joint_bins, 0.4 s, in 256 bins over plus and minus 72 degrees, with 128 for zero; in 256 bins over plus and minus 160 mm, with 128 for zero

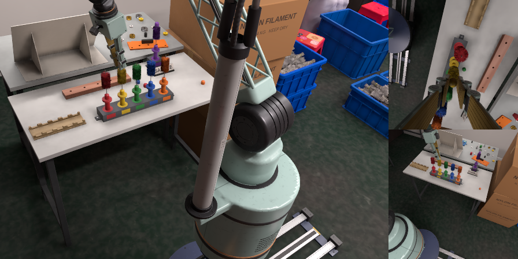R joints -11 38 109 -23 35 -69, 763 64 1030, 5 -23 -97, 99 17 1, 21. Torso joints 217. Base. Camera -435 635 1858, 56 -49 -67, -57 -81 11

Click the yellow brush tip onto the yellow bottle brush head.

128 129 128 127 127 129 0 128 128 128 128
